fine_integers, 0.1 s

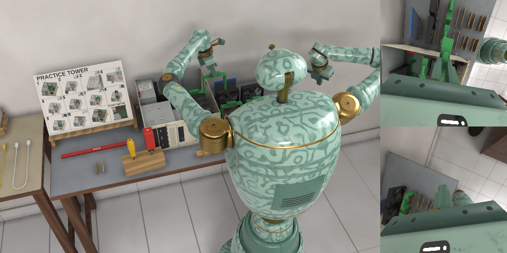R 386 -338 1080, 20 -27 -94, -82 -58 -1, 0. L 575 103 1093, 0 -26 -96, -100 0 0, 11. Base. Camera -878 482 2238, 70 -12 -70, -22 -97 -6
38635,-33790,107979,26269,-13581,4567,0,57500,10331,109294,20831,-20734,2788,1076,0,0,0

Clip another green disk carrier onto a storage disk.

38637,-33788,107985,26260,-13578,4569,0,59014,15306,108730,20868,-20775,2686,0,5,-10,0
